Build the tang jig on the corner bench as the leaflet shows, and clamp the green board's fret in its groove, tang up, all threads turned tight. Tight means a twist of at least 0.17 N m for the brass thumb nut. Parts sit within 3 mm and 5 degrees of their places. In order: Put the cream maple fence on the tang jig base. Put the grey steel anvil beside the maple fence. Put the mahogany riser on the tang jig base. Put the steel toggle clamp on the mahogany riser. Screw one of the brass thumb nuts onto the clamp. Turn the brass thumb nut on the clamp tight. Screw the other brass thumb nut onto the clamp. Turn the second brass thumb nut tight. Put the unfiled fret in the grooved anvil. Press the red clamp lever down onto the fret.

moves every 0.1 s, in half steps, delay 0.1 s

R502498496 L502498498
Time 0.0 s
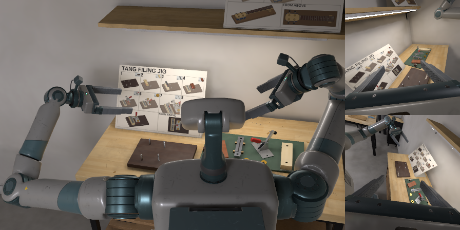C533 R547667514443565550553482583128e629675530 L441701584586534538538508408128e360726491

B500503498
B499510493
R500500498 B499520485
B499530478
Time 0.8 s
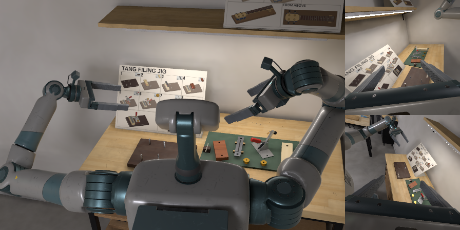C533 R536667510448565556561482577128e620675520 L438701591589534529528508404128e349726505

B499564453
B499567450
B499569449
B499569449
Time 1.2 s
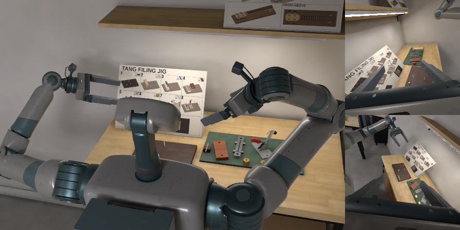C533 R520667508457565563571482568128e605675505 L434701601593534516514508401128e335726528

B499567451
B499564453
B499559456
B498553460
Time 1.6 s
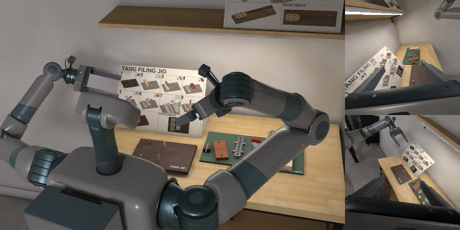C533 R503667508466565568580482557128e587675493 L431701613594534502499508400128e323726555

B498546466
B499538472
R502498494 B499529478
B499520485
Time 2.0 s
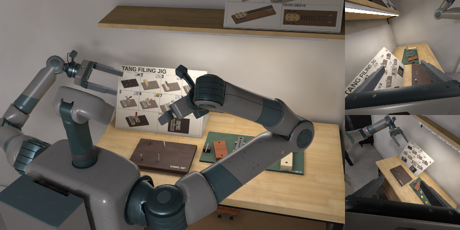C533 R492667509473565571585482549128e574675485 L431701620594534493490508401128e317726575

B499510493
hold
hold
hold
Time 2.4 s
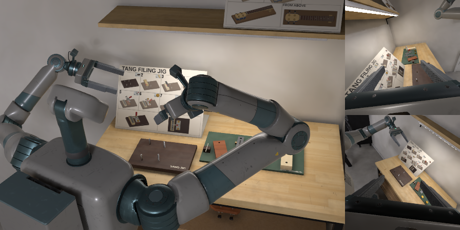C533 R490667509474565572586482547128e570675483 L431701622594534491488508401128e316726580

hold
hold
hold
hold
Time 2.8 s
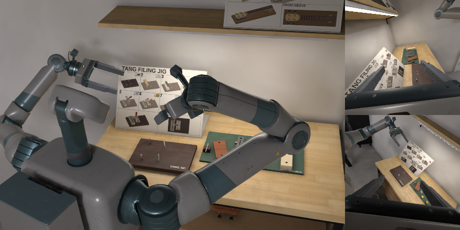C533 R490667509474565572586482547128e570675483 L431701622594534491488508401128e316726580

hold
Re504504492
Re520498459
Re534490423
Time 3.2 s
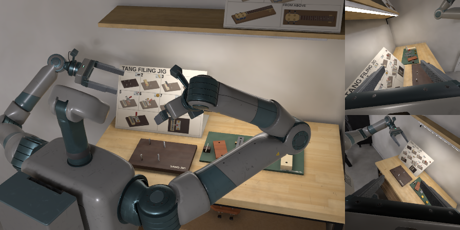C533 R490667509474565572586482547128e570674483 L431701622594534491488508401128e316726580

Re541484398
Re539480386
Re535480384
Re527478389
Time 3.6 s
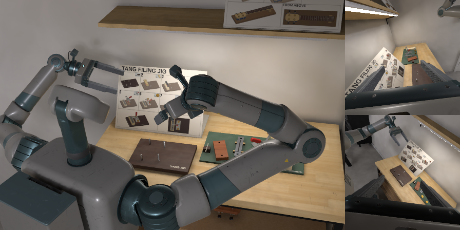C533 R490667509475565572586482547128e575671470 L431701621594534491488508401128e316726580

Re521476391
Re515474393
Re509472396
Re503470400
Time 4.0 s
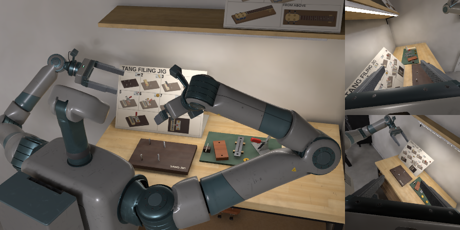C533 R490667509475565572586482547128e579666452 L431701622594534491488508401128e316726580

Re498470406
Re494470412
Re492470418
Re488470421
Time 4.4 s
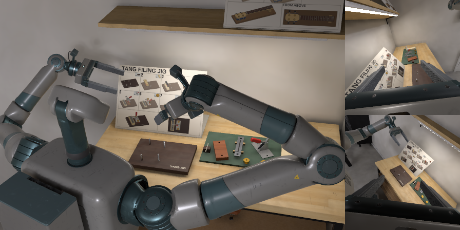C533 R490667509475565572586482547128e579661437 L431701621594534491488508401128e316726580

Re489476439
hold
hold
hold
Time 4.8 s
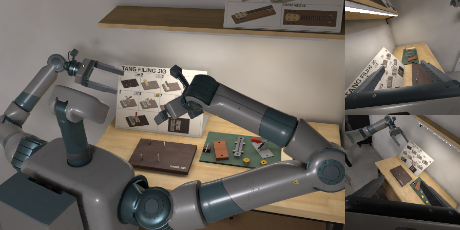C533 R490666509474565572586482547128e577657426 L431701621594534491488508401128e316726580

hold
hold
hold
R518514507494504498460
R539530518486508495460
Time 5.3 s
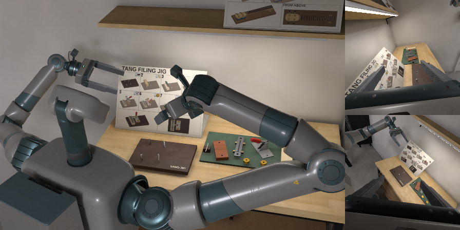C533 R490667509474565572586482547128e577656426 L432701622594534491488508401128e316726580

R566554535476514493460
R586570546470518493478
R600582553466522490500e508522538
R610588555465524488500e508520538
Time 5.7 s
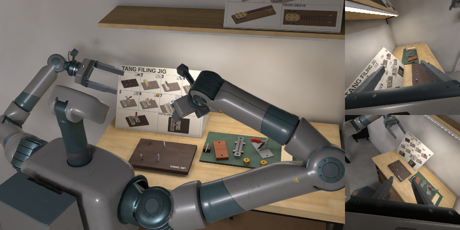C533 R499673514480573566589485544066e578659429 L431701622594534492488508401128e316726580

R614590555467526486500
R616590555469528487500
R615590557471528487500
R615590559472528489500
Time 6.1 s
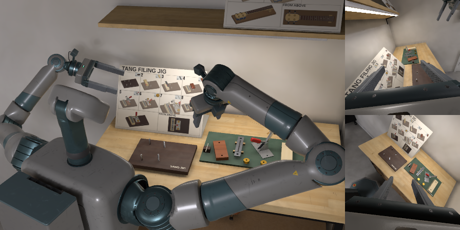C533 R516688523493585553593487535066e580663435 L431701622594534492488508401128e316725580

R615588559474528489500
R613588559478528489500e502528548
R613588559480528489500e502528546
R611588559484528489500e502530544
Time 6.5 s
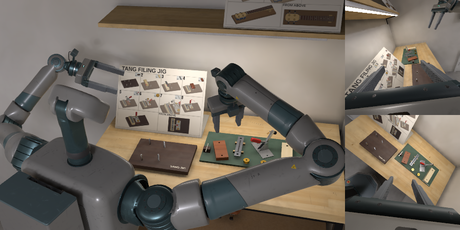C533 R535702533504592539596486523066e581668443 L432701622594534492488508401128e316726580

R611588561486528491500e502532544
R611590561490528494500
R611588563494526496500
R609588563498524500500
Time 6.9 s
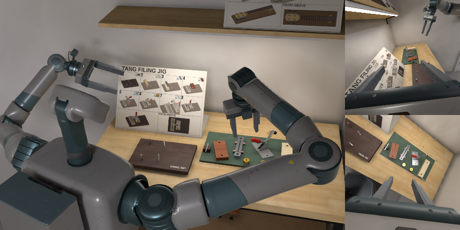C533 R552717543513595529598484509066e581672450 L431701622594534492488508401128e316726580

R607588565504524502500
R607590565508524506500
R605590567512522509500
R605590567514522511500
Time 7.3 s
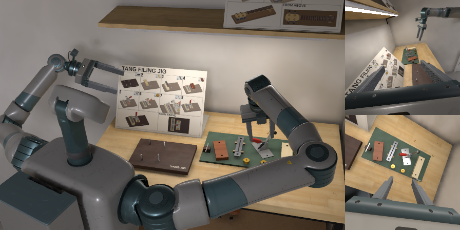C533 R569731554515595527599485496066e581680455 L431701622594534492488508401128e316726580

R603588569513522513500
R603588567513522513500
R595582565513518513500e490544540
R587574556514516511500e488542543 Le510506504
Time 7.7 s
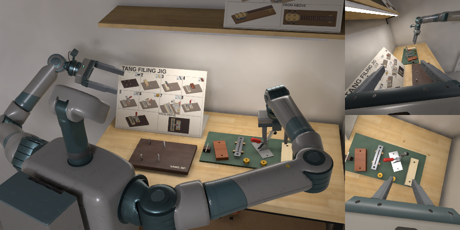C533 R585746565511595530599493484066e581689459 L432701622594534492488508401128e316726580

R572560545510512506500
R552546534508510504500
R535530524
R521518515
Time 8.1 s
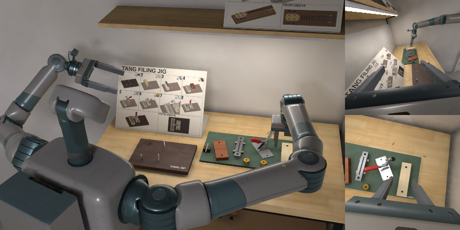C533 R598757573508594534597500477066e579695465 L432701622594534492488508401128e316726580

hold
hold
hold
R500498498
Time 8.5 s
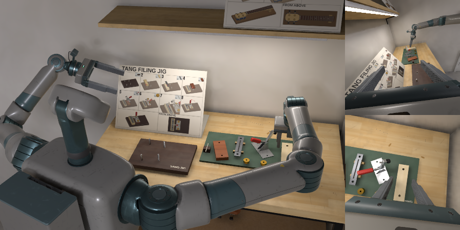C533 R600760575509593535597500475066e579697467 L432701622594534491488508401128e316726580

hold
hold
hold
hold
hold
R500496496
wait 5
R496520494
R492544494
R492560494500502500500
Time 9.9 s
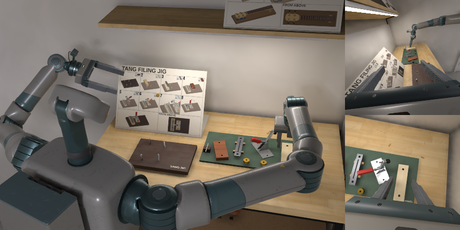C533 R600760575509593535597500475066e579697467 L431701622594534491488508401128e316726580

R496560496
R498546496
R500532498
R500516498
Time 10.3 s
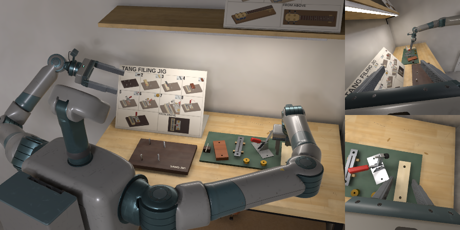C533 R600769574509593535597500475066e579701467 L432701622594534491488508401128e316726580

hold
hold
hold
hold
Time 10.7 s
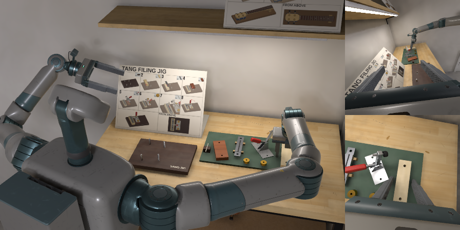C533 R600772574509593535597500474066e579702467 L432701622594534491488508401128e316726580

R498498498500500500460
R498498496500500500460
R498498496500500500460
R500498496500500500490
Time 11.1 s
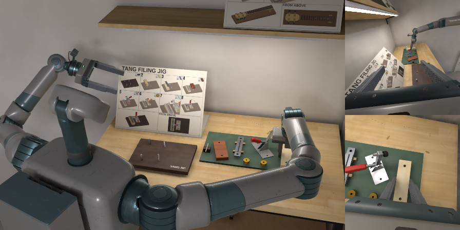C533 R600772574509593535597500474043e579702467 L432701622594534491488508401128e316726580

R500498498500500500490
R500498498500500500490
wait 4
R500476498
R500450498
R500416498
R496394496
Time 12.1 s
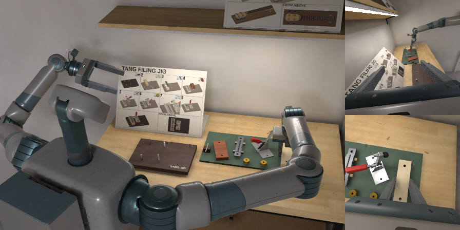C533 R600769574509593535597500474043e579701467 L432701622594534491488508401128e316726580

R488378499
R474374501
R440392505
R403418509e493454514
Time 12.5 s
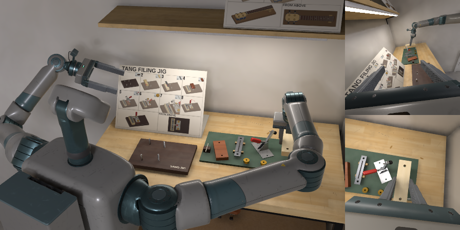C533 R598752574509593535597500474043e579693466 L432701621594534491488508401128e316726580

R373450512
R357474513
R351490513
R349494515
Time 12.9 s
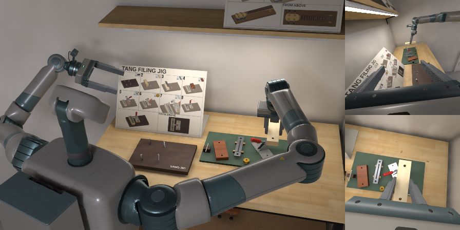C533 R581741576510593535597499474043e578687468 L431701622594534491488508401128e316726580

R349496515
R349498513
R349500515
R349504513e469492565
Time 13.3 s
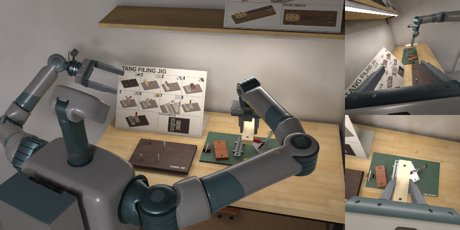C533 R557741579510593535597500474043e576686475 L431701622594534491488508401128e316726580

R349506513e460492576
R349510513e456492578
R349512513
R351516513
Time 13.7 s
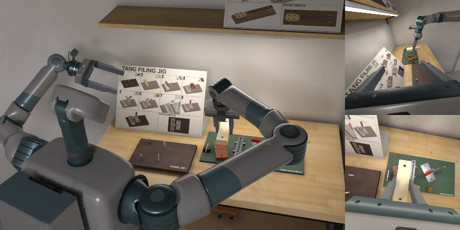C533 R533742582510593535597500474043e570684485 L431701622594534491488508401128e316726580

R351518515
R351520515
R351524513
R353526513502502500500
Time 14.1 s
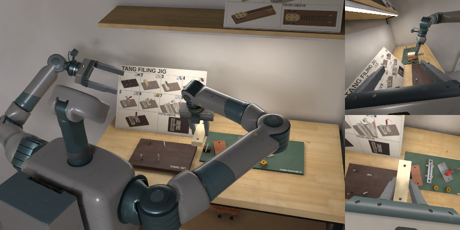C533 R509745585510593535597500474043e561685499 L431701622594534491488508401128e316726580

R353528513e414512588
R353528513e408510586
R353528513e400510583
R355530513
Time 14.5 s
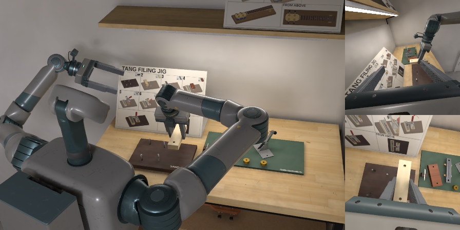C533 R485750588510593535596500473043e547686514 L431701622594534491488508401128e316726580

R365530512
R379528510
R406526508
R430524505
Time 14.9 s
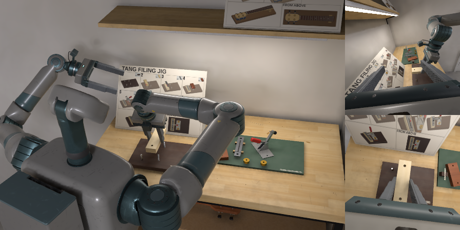C533 R463755590510593535596499473043e531689525 L431701622594534491488508401128e316726580

R456518502
R472512499
R486506497
hold
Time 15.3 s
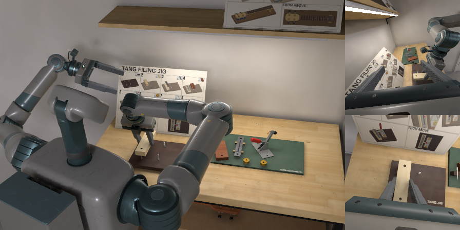C533 R454759591510593535596500473043e523691530 L431701622594534491488508401128e316726580

R498500498
hold
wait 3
R500502496
R500508498
